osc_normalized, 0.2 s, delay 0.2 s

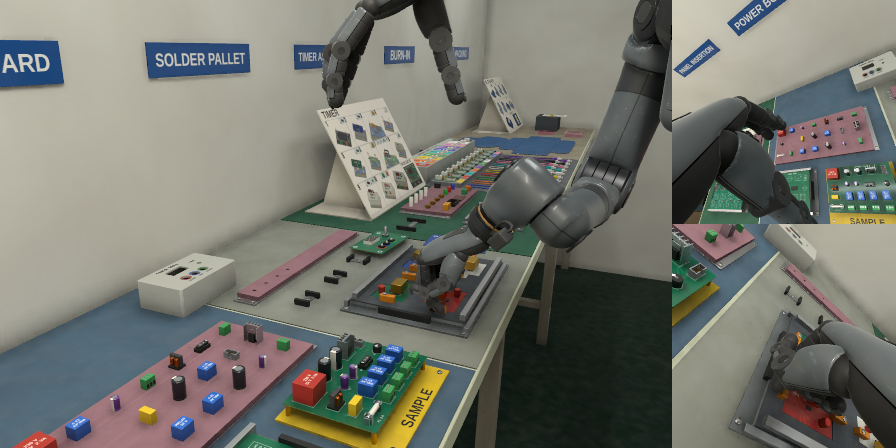R 439 -66 31, -3 -6 -100, 86 -50 0, 0, tips 43 82 86, 24 49 121, 6 36 73, -12 33 68. L 532 142 363, 0 0 -100, -100 0 0, 96, tips 17 13 122, 29 -106 123, 6 -107 125, -18 -107 121. Base. Camera 577 711 401, 3 -95 -30, -100 -3 -1

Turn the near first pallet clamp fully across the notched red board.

[-0.021, -0.051, 0.000, 0.000, 0.000, 0.000, 1.00, 0.000, 0.000, 0.000, 0.000, 0.000, 0.000, 0.000, 0.000, 0.000, 0.000, 0.000, 0.000, 0.000, 0.000, 0.000, 0.000, 0.000, 0.000, -1.00, 0.000, 0.000, 0.000, 0.000, 0.000, 0.000, 0.000, 0.000, 0.000, 0.000, 0.000, 0.000, 0.000, 0.000, 0.001]
